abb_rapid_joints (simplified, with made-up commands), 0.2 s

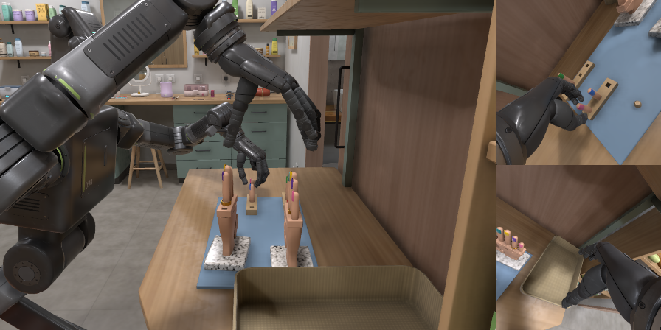R joints 126 58 -75 92 -95 96 -146, 521 -297 345, 1 -1 -100, 100 -1 1, 96, tips 15 -12 123, 21 106 124, 4 106 125, -13 107 122, -28 104 102. L joints 58 60 -35 123 63 -83 27, 476 265 77, 1 0 -100, -93 38 0, 25, tips 15 -27 124, 24 -67 126, 6 -67 125, -10 -40 66, -22 -39 60. Torso joints 184. Camera 513 -839 475, -4 95 -30, 100 4 -1
T_ROB_R: MoveAbsJ [126.3,57.8,-75.5,92.4,-94.9,95.7,-145.6], v10, fine, tool0;
T_ROB_R: g_MoveTo 96.0;
T_ROB_R: Set_thumb [14.9,-12.0,123.1];
T_ROB_R: Set_index [21.1,105.7,124.2];
T_ROB_R: Set_middle [3.9,106.3,125.3];
T_ROB_R: Set_ring [-12.5,106.7,121.6];
T_ROB_R: Set_little [-28.1,104.4,102.2];
T_ROB_L: MoveAbsJ [57.7,59.6,-35.2,123.4,63.4,-82.8,26.7], v10, fine, tool0;
T_ROB_L: g_MoveTo 24.8;
T_ROB_L: Set_thumb [15.4,-26.9,124.3];
T_ROB_L: Set_index [23.7,-66.7,125.6];
T_ROB_L: Set_middle [6.3,-66.6,125.3];
T_ROB_L: Set_ring [-9.6,-40.4,66.1];
T_ROB_L: Set_little [-21.6,-39.2,59.8];
Set_torso [184.4];

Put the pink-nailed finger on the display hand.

T_ROB_L: MoveAbsJ [57.4,59.6,-35.3,123.5,63.2,-82.5,26.7], v20, fine, tool0;
T_ROB_L: g_MoveTo 25.0;
T_ROB_L: Set_thumb [15.5,-26.6,124.4];
T_ROB_L: Set_index [23.6,-66.7,125.6];
T_ROB_L: Set_middle [6.3,-66.8,125.4];
T_ROB_L: Set_ring [-9.6,-40.5,66.2];
T_ROB_L: Set_little [-21.4,-39.2,59.8];
